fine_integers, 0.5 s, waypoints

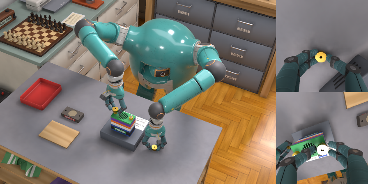R 547 -71 168, 0 0 -100, -41 -91 0, 31, tips 0 -25 146, 12 23 147, -12 23 147. L 576 127 17, 0 1 -100, 44 -90 -1, 17, tips 0 17 145, 12 -18 147, -12 -17 146. Base. Camera 1637 357 1366, -70 -21 -68, -32 95 3
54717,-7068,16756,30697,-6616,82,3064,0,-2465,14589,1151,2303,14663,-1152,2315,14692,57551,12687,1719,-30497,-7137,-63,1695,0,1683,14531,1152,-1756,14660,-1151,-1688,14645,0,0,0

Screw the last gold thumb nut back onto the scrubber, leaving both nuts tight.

54705,-7078,16669,29987,9390,92,3102,0,-2440,14586,1151,2314,14659,-1151,2241,14687,57552,12690,1742,-30497,-7138,-65,206,0,235,13978,1151,-411,14170,-1151,-666,14316,-1,0,0
